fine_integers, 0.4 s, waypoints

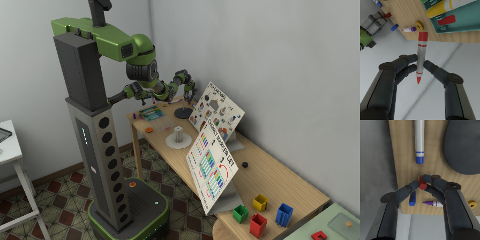R 698 28 37, 0 0 -100, -99 11 0, 5, tips 0 -10 145, 12 12 146, -12 13 146. L 480 205 102, 87 2 -48, -34 74 -58, 10, tips 0 15 144, 12 -12 146, -12 -12 146. Base. Camera -747 -1263 1169, 60 58 -56, 68 -73 -3
69833,2841,3739,-20947,23377,48,473,0,-950,14487,1152,1185,14610,-1151,1280,14639,48008,20475,10154,-7777,19557,-4268,1019,0,1488,14444,1152,-1246,14638,-1152,-1235,14617,0,0,0

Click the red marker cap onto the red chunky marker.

68614,3954,7177,-20876,23514,927,0,0,-47,14088,1152,485,14310,-1152,530,14345,47014,21513,10130,-5905,20495,-3026,0,0,319,13943,1151,-273,14267,-1152,-307,14233,-3,8,2
